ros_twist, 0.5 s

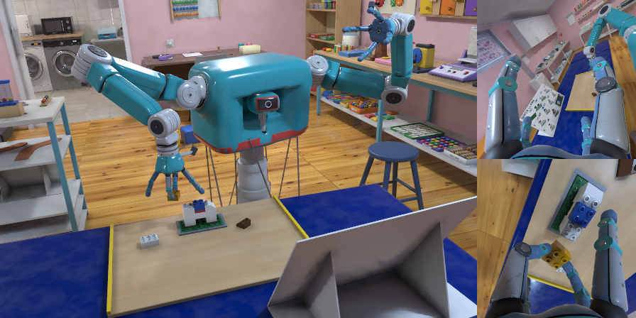R 275 -440 127, 0 1 -100, 83 -56 -1, 25, tips 0 -19 122, 84 0 118, 0 20 122, -76 0 122. L 390 187 518, 19 -98 -7, -96 -21 21, 126, tips 0 73 123, 73 0 123, 0 -73 123, -73 0 123. Base. Camera 1319 -800 658, -81 45 -37, 51 86 -6

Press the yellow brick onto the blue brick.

right_twist: {linear: {x: 0.039, y: 0.051, z: -0.024}, angular: {x: 0.00, y: 0.01, z: 0.57}}
right_gripper: {position: 0.010}
right_thumb: {thumb_x: 0.000, thumb_y: 0.000, thumb_z: 0.000}
right_index: {index_x: 0.000, index_y: 0.000, index_z: 0.000}
right_middle: {middle_x: 0.000, middle_y: 0.000, middle_z: 0.000}
right_ring: {ring_x: 0.000, ring_y: 0.000, ring_z: 0.000}
left_twist: {linear: {x: 0.000, y: 0.000, z: 0.000}, angular: {x: 0.00, y: 0.00, z: 0.00}}
left_gripper: {position: 0.126}
left_thumb: {thumb_x: 0.000, thumb_y: 0.000, thumb_z: 0.000}
left_index: {index_x: 0.000, index_y: 0.000, index_z: 0.000}
left_middle: {middle_x: 0.000, middle_y: 0.000, middle_z: 0.000}
left_ring: {ring_x: 0.000, ring_y: 0.000, ring_z: 0.000}
cmd_vel: {linear: {x: 0.000, y: 0.000}, angular: {z: 0.000}}
